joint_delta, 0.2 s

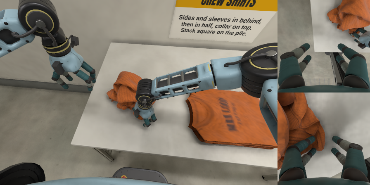R joints 94 8 -122 97 -90 58 44, 386 10 818, 0 0 -100, -71 -70 0, 41, tips 19 -29 131, 19 29 131, -19 29 131, -19 -29 131. L joints 86 66 -70 123 -83 104 -32, 390 244 1051, 0 0 -100, 0 -100 0, 70, tips 19 43 131, 19 -43 131, -19 -43 131, -19 43 131. Torso joints 705. Base. Head 6 54. Camera 125 9 1395, 58 6 -81, 10 -100 0

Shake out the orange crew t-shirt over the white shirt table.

R498500501496505502495501t500499501i500500500m500500500r500500500 L501500500500501500500501t500500500i500499500m500500500r500501500 B500500500
